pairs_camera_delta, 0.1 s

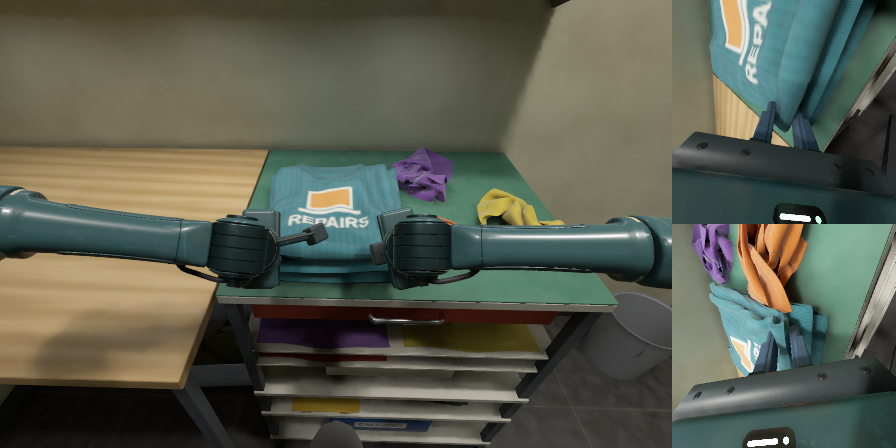R 97 44 578, 0 9 100, 22 97 -9, 18. L -107 44 575, 1 8 100, 0 100 -8, 23. Base. Head 0 40. Camera 1268, 0 -77 -64

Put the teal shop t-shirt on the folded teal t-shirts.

R: position x=+0 y=-2 z=-3 grip=+9 | L: position x=+0 y=-1 z=-2 rotation rx=+0.1 ry=+0.0 rz=+0.0 grip=+3 | base forward=+0 left=+0 turn_left=+0.0 | head pan=-0.1 tilt=-0.1
